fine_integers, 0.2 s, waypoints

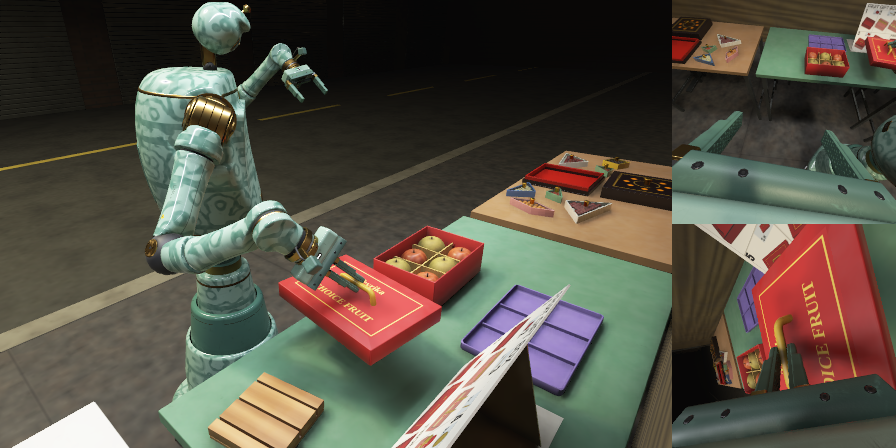R 320 -573 178, 75 -1 -66, -62 -35 -70, 11. L 366 363 418, 51 -58 -63, -82 -56 -14, 110. Base. Camera 159 -1285 637, 16 90 -41, 98 -18 -1
32044,-57283,17770,-20486,14343,-9396,1111,36639,36264,41796,22685,-12854,11641,11000,0,0,0

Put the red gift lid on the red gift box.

35052,-54573,18472,-19559,16109,-10044,0,36641,36313,41782,22681,-12850,11642,11000,-17,32,-4
